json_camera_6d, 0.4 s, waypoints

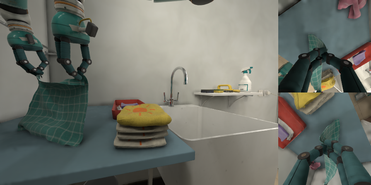R -187 -57 285, -10 93 34, -38 28 -88, 0, tips 0 -2 145, 12 7 148, -12 -3 145. L -424 -86 389, 14 96 23, 35 -27 90, 0, tips 0 0 142, 12 -2 147, -12 4 144. Base. Head -3 3. Camera 158, 0 -100 -5
{"right": {"position": [-0.187, -0.057, 0.285], "rotation": [0.921, 0.218, -0.323, -0.377, 0.281, -0.883], "gripper": 0.000, "thumb": [0.000, -0.002, 0.145], "index": [0.012, 0.007, 0.148], "middle": [-0.012, -0.003, 0.145]}, "left": {"position": [-0.424, -0.086, 0.389], "rotation": [-0.925, 0.048, 0.377, 0.352, -0.268, 0.897], "gripper": 0.000, "thumb": [0.000, 0.000, 0.142], "index": [0.012, -0.002, 0.147], "middle": [-0.012, 0.004, 0.144]}, "base": [0.000, 0.000, 0.000], "head": [-0.051, 0.050]}

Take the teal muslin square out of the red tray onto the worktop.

{"right": {"position": [-0.177, -0.046, 0.311], "rotation": [0.921, 0.218, -0.323, -0.379, 0.308, -0.873], "gripper": 0.000, "thumb": [0.000, 0.012, 0.138], "index": [0.012, -0.006, 0.142], "middle": [-0.012, -0.010, 0.141]}, "left": {"position": [-0.415, -0.074, 0.413], "rotation": [-0.924, 0.052, 0.380, 0.348, -0.300, 0.888], "gripper": 0.000, "thumb": [0.000, -0.022, 0.127], "index": [0.012, 0.021, 0.133], "middle": [-0.012, 0.021, 0.134]}, "base": [0.000, 0.000, 0.000], "head": [-0.049, 0.051]}
